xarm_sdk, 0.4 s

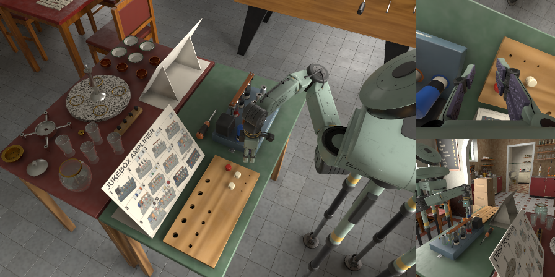R 528 27 70, 0 -1 -100, -33 94 -1, 39. Base. Camera 303 780 1189, 29 -53 -79, -89 -46 -2
arm.set_servo_cartesian([528.0, 27.1, 70.0, -179.7, 0.0, -160.4])
arm.set_gripper_position(275)
base.move(0.0, 0.0, 0.0)

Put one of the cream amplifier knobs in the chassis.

arm.set_servo_cartesian([541.3, 82.6, 52.9, -179.7, 0.0, -111.4])
base.move(0.1, 0.0, 0.0)
